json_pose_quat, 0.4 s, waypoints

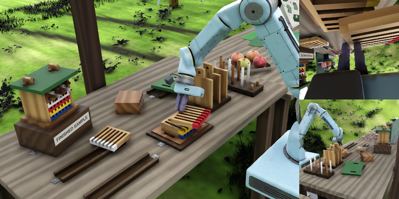R 464 228 115, -14 56 -82, -97 -23 1, 9. Base. Camera -295 1087 771, 64 -60 -47, -71 -70 -8
{"arm": {"position": [0.464, 0.228, 0.115], "rotation": [0.183, -0.748, 0.592, 0.240], "gripper": 0.009}, "base": [0.000, 0.000, 0.000]}

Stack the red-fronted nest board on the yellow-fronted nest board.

{"arm": {"position": [0.476, 0.206, 0.109], "rotation": [0.205, -0.678, 0.672, 0.217], "gripper": 0.000}}
